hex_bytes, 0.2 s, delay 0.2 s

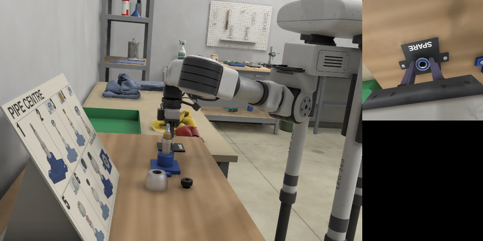R -12 366 1238, 0 100 -1, 15 -1 -99, 34. Base. Camera 386, 2 23 97, 100 -8 0

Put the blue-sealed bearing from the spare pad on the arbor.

803805603800800800FF7800800800
